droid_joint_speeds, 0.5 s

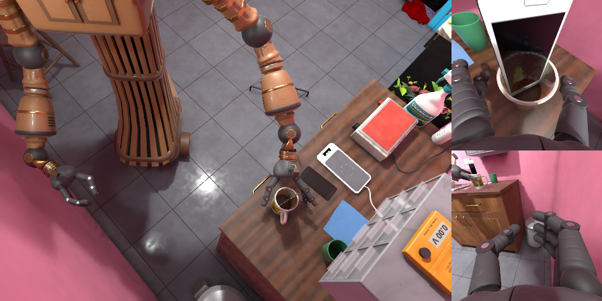R joints 4 0 59 99 -57 -26, 541 -45 806, 54 83 -13, 84 -55 -2, 22, tips 0 -21 145, 23 19 147, 0 19 147, -23 18 146. L joints -7 45 63 127 -19 5, 545 621 845, 88 0 -48, 0 -100 0, 124, tips 0 71 147, 23 -96 135, 0 -71 147, -23 -95 135. Torso joints 864. Camera 801 362 1873, -39 5 -92, -2 100 6

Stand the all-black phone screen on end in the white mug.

[0.00, 0.00, 0.01, 0.00, 0.00, 0.00, 0.82, 0.000, 0.000, 0.000, 0.000, 0.000, 0.000, 0.000, 0.000, 0.000, 0.000, 0.000, 0.000, -0.11, 0.06, 0.10, 0.13, 0.05, -0.04, 0.12, 0.000, -0.018, 0.000, 0.000, -0.003, -0.004, 0.000, 0.025, 0.000, 0.000, -0.014, -0.011, 0.000]
